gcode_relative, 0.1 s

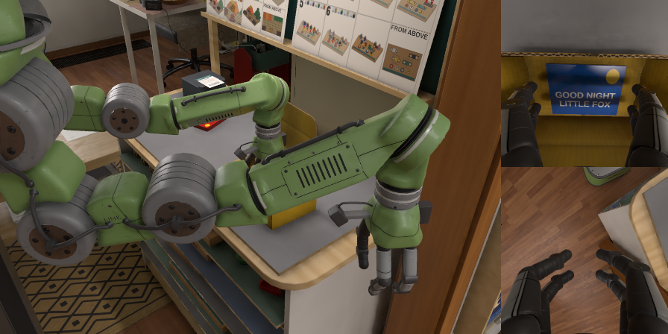R 521 -399 186, 0 0 -100, 34 94 0, 35, tips 19 -26 147, 18 26 146, -18 25 146, -18 -26 146. L 548 50 48, 0 0 -100, -14 99 0, 126, tips 18 78 144, 18 -78 144, -18 -78 144, -18 79 144. Base. Camera 147 -760 718, 33 76 -56, 91 -41 -2

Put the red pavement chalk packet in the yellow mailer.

T1 G91 G1 X0.0 Y0.0 Z0.0 A0.0 B0.0 C0.0 S35.7
T2 G91 G1 X0.0 Y0.5 Z11.0
